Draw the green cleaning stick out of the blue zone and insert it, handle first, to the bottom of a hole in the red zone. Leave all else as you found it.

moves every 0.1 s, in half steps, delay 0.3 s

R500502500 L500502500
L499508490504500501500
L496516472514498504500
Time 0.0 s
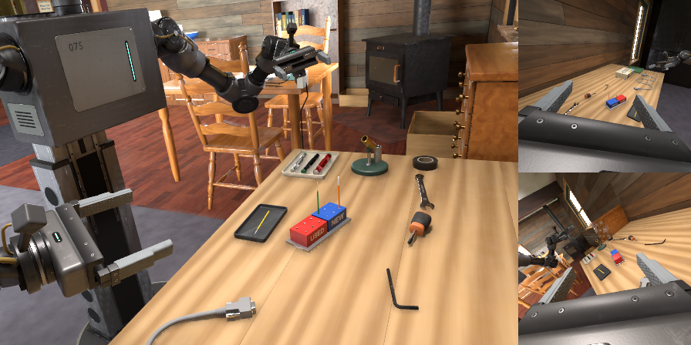C524 R453565369576507565560531426110e346563361 L524543508518507402404521484110e475579606

L494524452523496508500
L493532438531496512488
L492538429535494513500
L492540427537494512490
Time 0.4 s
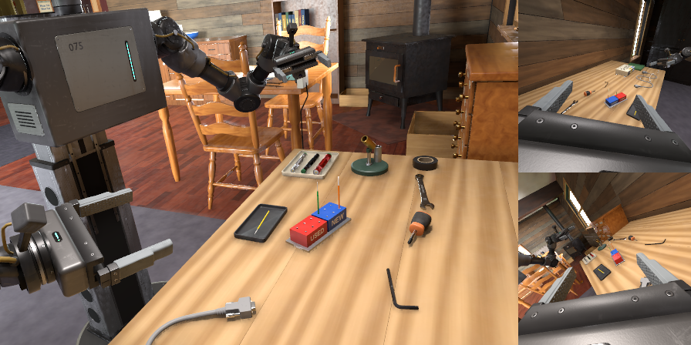C524 R453565369576507564560531426110e346563361 L524544505519513403403520484110e477578605

L490538428537494512500e585430440
L490538430535494513489e582418437
L491538432537494512500e579412427
L491538432537496512490e574412410
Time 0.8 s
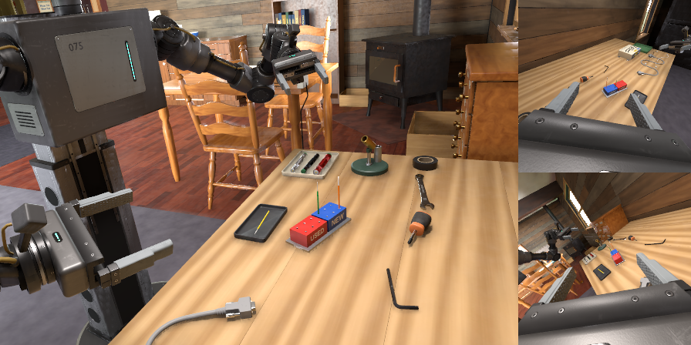C524 R453565369576507564560531426110e346563361 L522551490520536409402515485088e491569597

L490536430537494512500e567412400
L490538430537494512489e556414392
L489536432537494512500e545414387
L490536434537496512489e533414384
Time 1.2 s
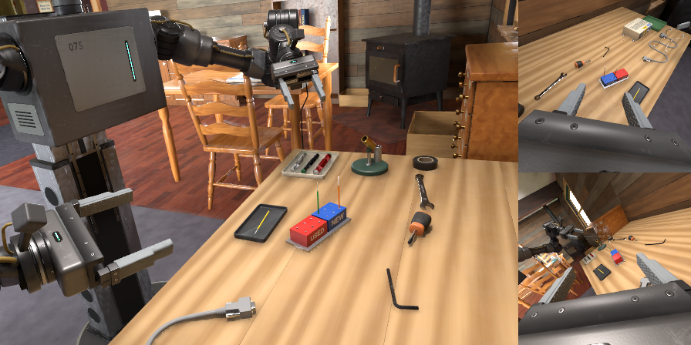C524 R453565369576507564560531426110e346563361 L521559477519559421402510484067e506553583

L490536434537496512500e522412381
L489538434537494512500e511414380
L490540434535494513500e499422382
L490542436535494513500e489428376
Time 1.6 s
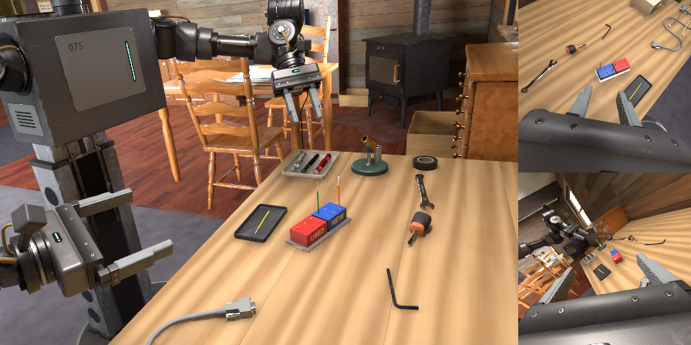C524 R453565369576507564560531426110e346563361 L519565463515578439402506483045e515538562

Re500504500 L494542441534494511500e478434379
L495544447534494509497e471438385
L498536457525496507500e469452407
L500530471514498504500e477470440
